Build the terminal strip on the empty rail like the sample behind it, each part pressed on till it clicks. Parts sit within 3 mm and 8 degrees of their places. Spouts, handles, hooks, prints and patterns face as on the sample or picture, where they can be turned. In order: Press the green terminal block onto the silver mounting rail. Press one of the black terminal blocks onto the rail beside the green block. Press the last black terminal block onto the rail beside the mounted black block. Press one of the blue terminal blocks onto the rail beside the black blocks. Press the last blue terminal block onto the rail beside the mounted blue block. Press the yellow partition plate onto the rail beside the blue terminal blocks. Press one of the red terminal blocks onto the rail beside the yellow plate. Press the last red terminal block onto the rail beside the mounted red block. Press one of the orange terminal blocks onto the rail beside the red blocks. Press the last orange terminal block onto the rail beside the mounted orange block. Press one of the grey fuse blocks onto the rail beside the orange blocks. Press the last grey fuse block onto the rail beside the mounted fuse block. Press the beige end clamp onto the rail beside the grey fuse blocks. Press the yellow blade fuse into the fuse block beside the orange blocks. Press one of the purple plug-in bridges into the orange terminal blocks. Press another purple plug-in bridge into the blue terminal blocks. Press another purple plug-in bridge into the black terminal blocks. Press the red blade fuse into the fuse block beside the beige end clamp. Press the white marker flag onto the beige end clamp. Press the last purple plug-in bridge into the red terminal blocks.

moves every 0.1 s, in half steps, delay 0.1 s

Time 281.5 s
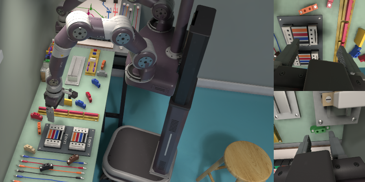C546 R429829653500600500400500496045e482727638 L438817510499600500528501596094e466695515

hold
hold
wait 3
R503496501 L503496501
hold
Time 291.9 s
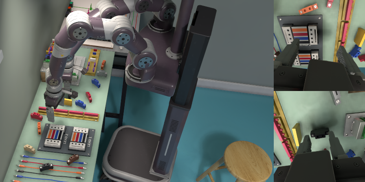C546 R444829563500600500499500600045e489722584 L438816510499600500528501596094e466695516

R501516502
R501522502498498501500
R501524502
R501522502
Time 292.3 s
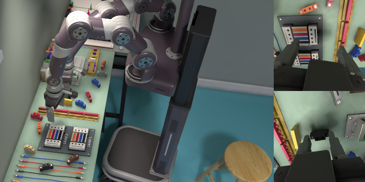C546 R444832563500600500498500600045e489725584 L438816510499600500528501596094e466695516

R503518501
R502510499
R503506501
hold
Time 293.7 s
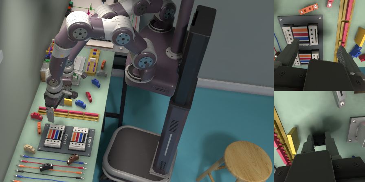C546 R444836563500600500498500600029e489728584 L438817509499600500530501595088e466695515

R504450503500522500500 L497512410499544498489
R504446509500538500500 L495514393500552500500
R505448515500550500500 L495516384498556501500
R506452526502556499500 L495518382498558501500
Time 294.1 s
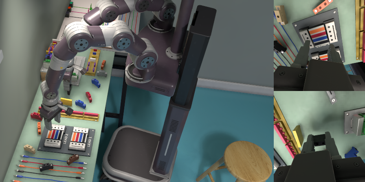C546 R444826564500600499514501599029e490720585 L437819491500600501558500582045e467700502

R506458535502556499500 L494522385497558499500
R508470543499556498500 L494524389497556499500
R507480550499556498500 L495524400498550501500
R506488553500558500500 L495520424496538502500
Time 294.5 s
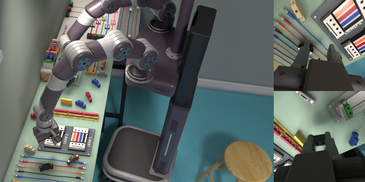C546 R445818570500600500553501585029e491711589 L435824466500600501586499551045e469710488

R507494555502558499500 L500516451496526502500
R507498555502556499500 L501508475498514501500
R507502555500556500500
R507504555500556500500
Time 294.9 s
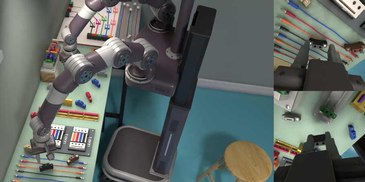C546 R446817581500600500583500556029e490707596 L434828454500600500595500532045e470717482

R505504555500556500500
R505506554500554500500
R508508552500552500500
R505506542501544502500
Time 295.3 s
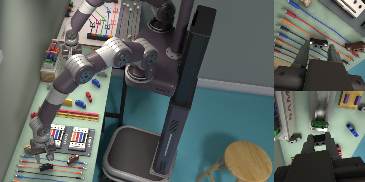C546 R447818593500600499598500517029e489706603 L434828454500600500595500532045e470717482

R505504531503532501500
R504502518502518499500
R504500507500506500500
hold
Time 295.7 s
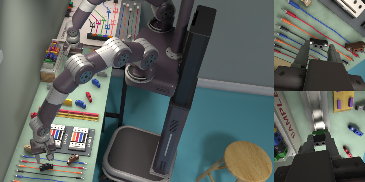C546 R448820599500600500600500492029e489706606 L434828454500600500595500532045e470717482

hold
R503506501
R501516502
R501526502
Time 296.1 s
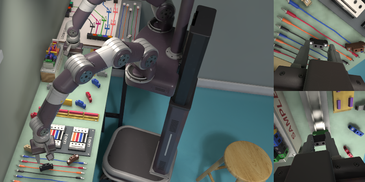C546 R448820600500600500600500492029e489706606 L434828454500600500595500532045e470717482

R501530502
R502530499
R504530498
R503526496
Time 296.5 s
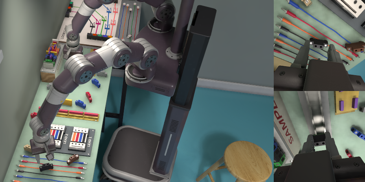C546 R448827600500600500600500492029e487711606 L434828454500600500595500532045e470717482

R502522499
R503518501
R503514501
R503512501 L503504501
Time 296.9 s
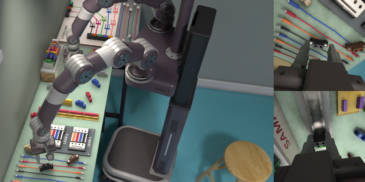C546 R448832599500600500600500492029e486717605 L434828454500600500595500532045e470717482

R503512501 L502514499500498500500
R501516502 L502522499
R501520502 L502524499
R501526502 L500524500
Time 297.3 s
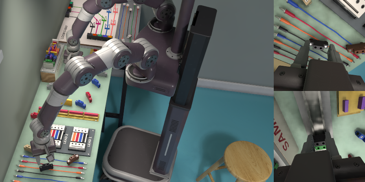C546 R448833599500600500600500492029e485718605 L434831454500600500594500533045e470720481

R501526502 L498518501
R501520502 L498512501
R501512502 L498506501498500501460
R501502502 L498502501498500501460
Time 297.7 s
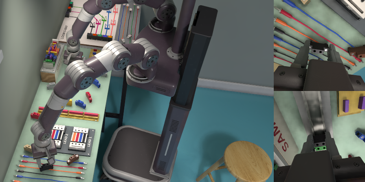C546 R448834599500600499600500492029e485719606 L434835454500600500594500533045e469724481

R501492502 L499498503500500500468
R501490502
hold
hold
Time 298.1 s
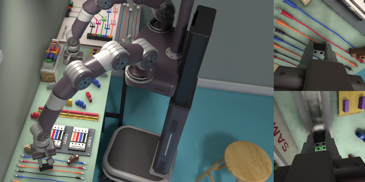C546 R448834599500600500600500492029e485718605 L434836454500600500594500533029e469724481

R503498501
hold
hold
hold
R503498501500500500510 L503480501
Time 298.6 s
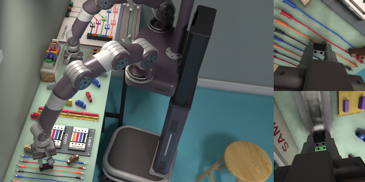C546 R448834599500600500600500492029e485718605 L434836454500600500594500533029e469724481

R503498501500500500508 L504458503
L503434510500502500500
R505498502 L504422522500504500500
L507426555500508500500
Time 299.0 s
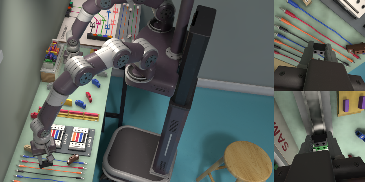C546 R448834599500600500600500492037e485718605 L434828454499600500595501532029e470717482

R504494503 L510438591502510499500
R501478502 L513462614502510499500
R499456503498496501500 L514484625502510499500
R505434506498486501500 L514496627502510499500
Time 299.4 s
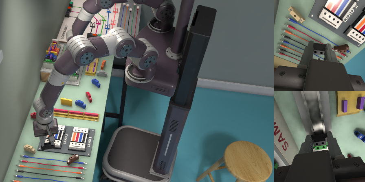C546 R448832599500600500600500492037e486716605 L435816471499600499596501527029e470701492

R517422516500472500500 L514498627502510499500
R543428541502458499500 L515498629502510499500
R569444566502448499500 L515498629502508499500
R586468582500444500500 L515498629502508499500
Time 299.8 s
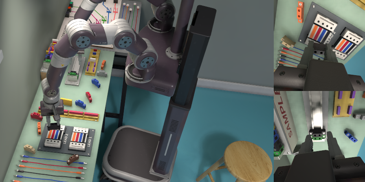C546 R452818603499600500599501511037e491702608 L438816497500600499598501520029e468696507

R592488590499444498500 L515498629503510501500
R593500592501444497500 L515498629503510501500
R592504590502444499500 L513498628502510499500
R588508586502446499500 L513498628502510499500
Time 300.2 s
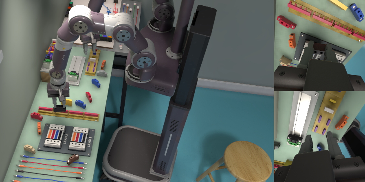C546 R470814621499600499587501550037e498692620 L441816524499600500599501513029e467693525

R581510578502452499500 L514500627502510499500
R564512560502462499500 L514500627503510501500
R543510541502474499500 L513500628503510501500
R524506521502486499500 L513500628502508499500
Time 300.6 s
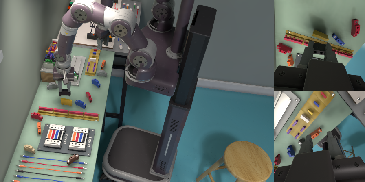C546 R486816636499600499565501576037e503691632 L443816551500600499600500506029e469694544

L513500628502508499500
L514502625502510499500
L514506625503510501500
L513508619503508501500
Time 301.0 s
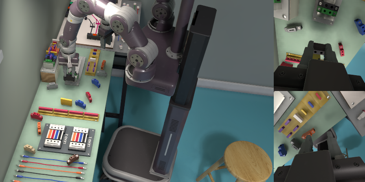C546 R489817639500600500560500580037e504691634 L446816577500600499600500499029e473696562

L512510608502508499500
L510510582502508499500
L505508555
L504506527
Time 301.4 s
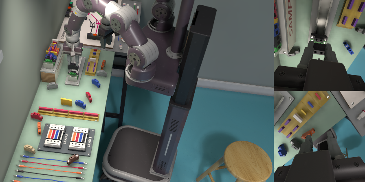C546 R489817639500600500560500580037e504691634 L448818600500600500600500493029e477703574

hold
L502498499
hold
hold
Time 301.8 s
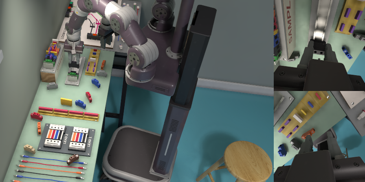C546 R489817639500600500560500580037e504691634 L448819603500600500600500492029e478704576

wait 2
R501498497 L501500497
hold
L501498497
hold
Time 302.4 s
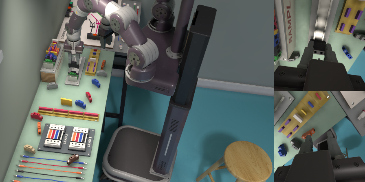C546 R489817639500600500560500580037e504691634 L448819603500600500600500493029e477704576

hold
L501506497
L500516496
L500524496
L501530497
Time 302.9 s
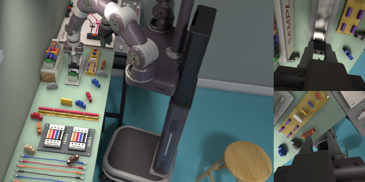C546 R489817639500600500560500580037e504691634 L448822603500600500600500493029e477706576

L503532496
L503530496
L502524495
L502522495
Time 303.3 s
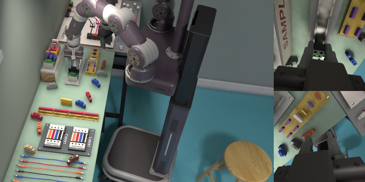C546 R489817639500600500560500580037e504691634 L448829602500600500600500493029e475712577

L501516497
L502514499
L502512499
L502512499
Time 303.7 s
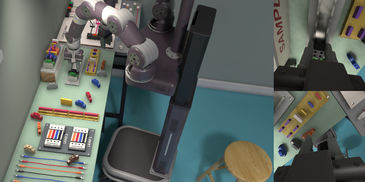C546 R489817639500600500560500580037e504691634 L448833602500600500600500493029e475715578

L502516499
L502522499
L502526499
L502528499
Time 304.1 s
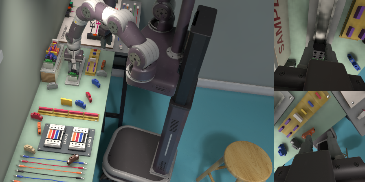C546 R489816639500600500560500580037e504691634 L448833602500600500600500493030e474716578

L502520499
L502512499
L502502499
L502492499
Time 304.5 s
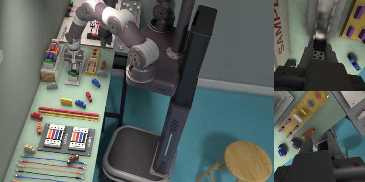C546 R489817639500600500560500580037e504691634 L448833602500600500600500493029e474717578

L502490499
hold
hold
hold
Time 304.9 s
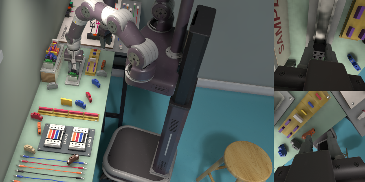C546 R488817639500600500560500580037e504691634 L448833602500600500600500493029e475716578

L502498499
hold
hold
hold
L504498498500500500510
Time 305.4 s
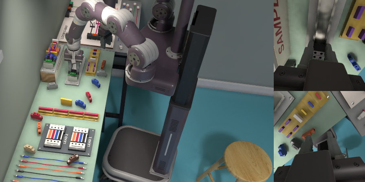C546 R489817639500600500560500580037e504691634 L448833602500600500600500493029e474716578

L504498498500500500508
hold
hold
L501498497
L501480497
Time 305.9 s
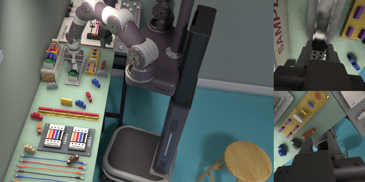C546 R489817639500600500560500580037e504691634 L448833602500600500600500493037e475716578

L502460495500502500500
L511456463500510500500
L524468423500518500500
L531482393500524500500
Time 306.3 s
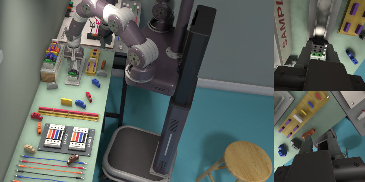C546 R489817639500600500560500580037e504691634 L449827599500600500599500490037e475709576

L536492379500526500508
L537498374500526500500
L537502374498526501500
L536506379498526501500
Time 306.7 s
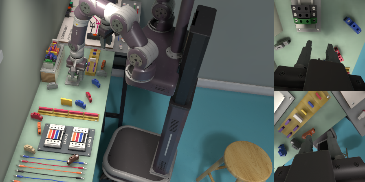C546 R489817639500600500560500580037e504691634 L456825575499600501596501472037e473701563

L534510389499526498500
L528510412499520498500e482506437
L516508438500514500500e493508454
L508504467e499504476
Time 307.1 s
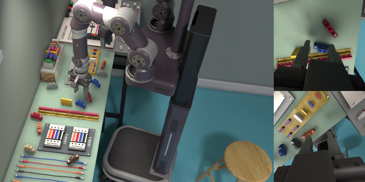C546 R489817639500600500560500580037e504691634 L463827552500600501590500456045e469700549

L503500487498502501500
hold
hold
hold
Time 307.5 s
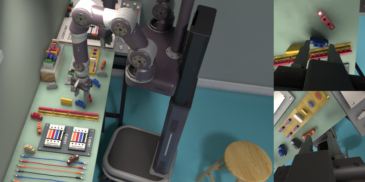C546 R489817639500600500560500580037e504691634 L463828548499600500588501453045e468701546

hold
L504508498
L504516498
L502524499
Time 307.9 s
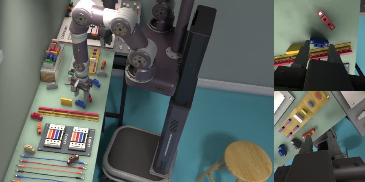C546 R489817639500600500560500580037e504691634 L463829548499600500588501453045e468702546

L503526501
L503524501
L502520499
L502512499
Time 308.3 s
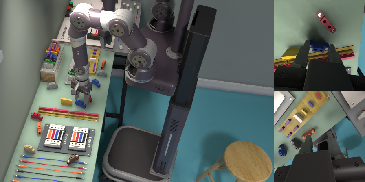C546 R488817639500600500560500580037e504691634 L463834548499600500588501453045e466707547

L502506499
hold
hold
L500498500500500500460
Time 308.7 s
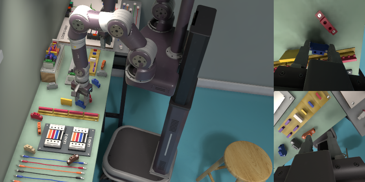C546 R489817639500600500560500580037e504691634 L463836547499600500588501453045e466709547

L500498500500500500460
L502498499500500500465
hold
hold
hold
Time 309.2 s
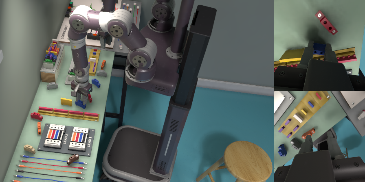C546 R489817639500600500560500580037e504691634 L463836547500600500588500453029e466709547

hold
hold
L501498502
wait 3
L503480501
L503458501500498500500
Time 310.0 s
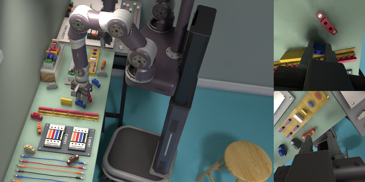C546 R489817639500600500560500580037e504691634 L463836548500600500588500453029e466709547

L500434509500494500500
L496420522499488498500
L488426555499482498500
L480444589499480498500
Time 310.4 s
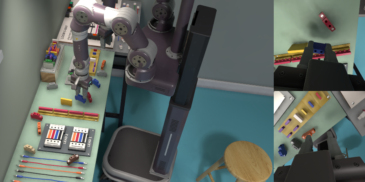C546 R489817639500600500560500580037e504691634 L463824550499600500590501457030e471697547

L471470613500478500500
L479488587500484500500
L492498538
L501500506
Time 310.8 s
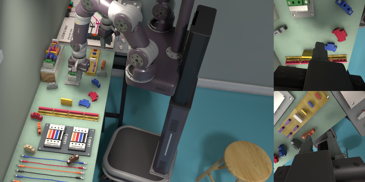C546 R488817639500600500560500580037e504691634 L458816569500600499595500470000e476692559

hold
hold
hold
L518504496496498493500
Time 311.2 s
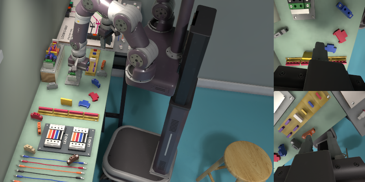C546 R489816639500600500560500580037e504691634 L458816570500600500596500470000e476692559

L537508488490496485500
L548510485486496480500
L552510483485496479500
L555508477482494478500
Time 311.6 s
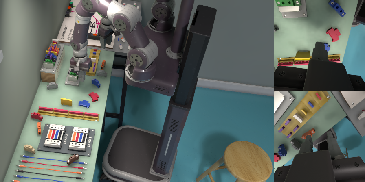C546 R489817639500600500560500580037e504691634 L464818568509599494596490473000e476694561

L557506471478494478540
L555506463470494479540
L546506457463496485540
L529512452460500496527
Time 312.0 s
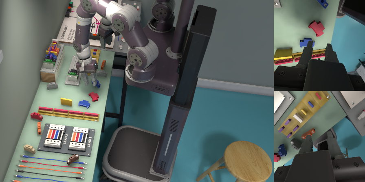C546 R489817639500600500560500580037e504691634 L476820562525594478594471480041e476698565

L513518451459502507500
L495520453462506517500
L482522460465510524500
L473522469470514529500
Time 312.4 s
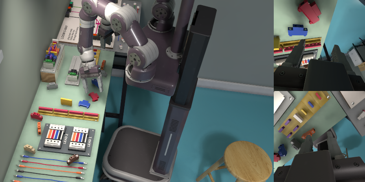C546 R489817639500600500560500580037e504691634 L479823552522585452594469489068e476706572

L469522478475516530500
L466522486479516530500
L466520495485518528500
L469518500490518525500
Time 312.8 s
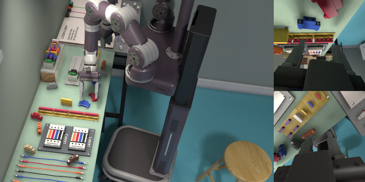C546 R489817639500600500560500580037e504691634 L472828547500576435598487484068e480716578

L473516504496516522500
L485510505500510513500
hold
hold
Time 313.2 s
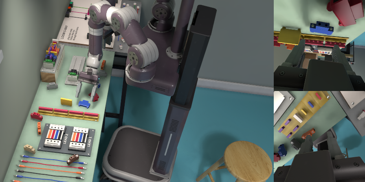C546 R489817639500600500560500580037e504691634 L467831548482571432597500474068e483722581

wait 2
L501498497
hold
L503500496
hold
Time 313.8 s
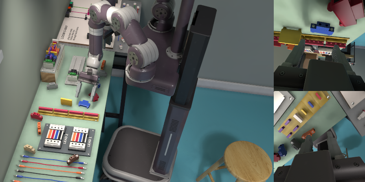C546 R489817639500600500560500580037e504691634 L466831548481571432596500474068e483722581

hold
hold
L502502499498498501500
L502508499
L502518499
